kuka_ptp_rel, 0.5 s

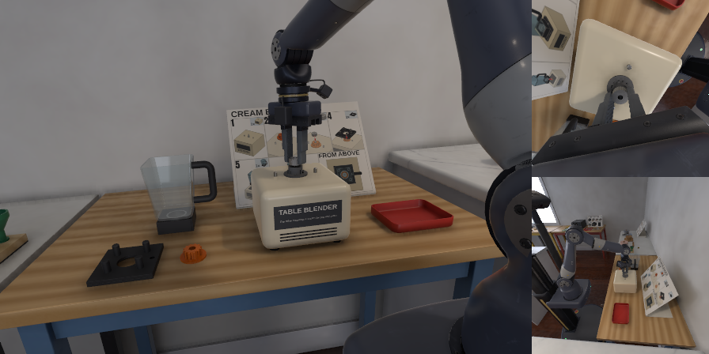R joints -14 32 78 0 70 70, 518 117 176, 0 0 -100, -83 -56 0, 26. Torso joints 516. Camera -112 303 335, 94 -17 -29, -20 -98 -5

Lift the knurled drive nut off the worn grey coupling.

PTP_REL {A1 0.11, A2 -0.10, A3 -0.07, A4 0.15, A5 0.08, A6 -60.84}
GRIP(0.0)
